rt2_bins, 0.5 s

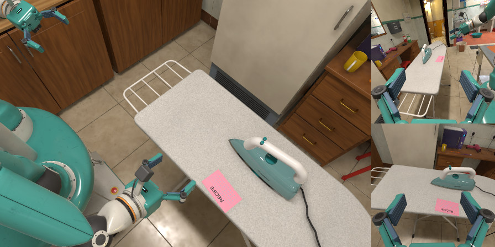R 333 -433 1140, 94 1 -35, 7 -99 15, 96. L 337 75 1202, 24 -97 -7, -95 -22 -22, 96. Camera 188 -559 1740, 37 30 -88, 71 -70 6

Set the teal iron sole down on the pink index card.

0 213 107 117 144 159 72 0 128 128 128 128 128 128 0
